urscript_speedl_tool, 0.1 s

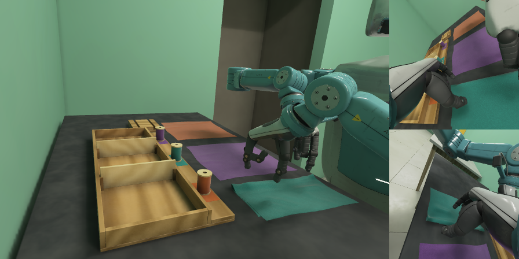R 292 228 572, 6 100 -4, -5 -4 -100, 38, tips 15 11 124, 16 83 125, 6 44 74. L 167 228 499, 1 100 8, 71 5 -70, 38, tips 15 -10 124, 15 -83 125, 6 -44 74. Base. Camera 1087, 2 28 96, 100 -7 0

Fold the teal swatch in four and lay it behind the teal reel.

speedl(in_tool([-0.038, 0.025, -0.004, -0.04, 0.16, 0.62]), a=5) # right
rq_move(154) # right
set_thumb([0.000, 0.000, 0.000]) # right
set_index([0.000, 0.000, 0.000]) # right
set_middle([0.000, 0.000, 0.000]) # right
speedl(in_tool([0.014, 0.065, 0.000, 0.07, 0.02, -0.69]), a=5) # left
rq_move(152) # left
set_thumb([0.000, 0.000, 0.000]) # left
set_index([0.000, 0.000, 0.000]) # left
set_middle([0.000, 0.000, 0.000]) # left
set_base([0.000, 0.000, 0.00])
